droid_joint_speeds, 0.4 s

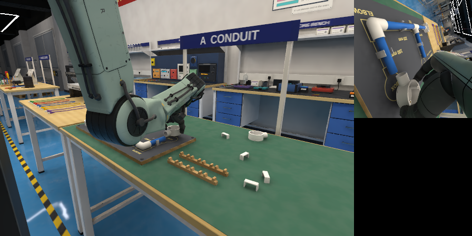R joints -35 6 96 41 -77 -102, 421 403 58, 37 33 -87, -61 79 4, 36, tips 20 18 149, 20 93 150, 8 53 76, -13 51 67. Torso joints 717. Camera 90 -350 337, 40 87 -27, 91 -42 -1

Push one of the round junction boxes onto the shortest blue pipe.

[-0.01, 0.00, -0.01, -0.01, 0.01, 0.00, 0.82, 0.000, 0.000, 0.000, 0.000, 0.000, 0.000, 0.000, 0.000, 0.000, 0.000, 0.000, 0.000, 0.000]
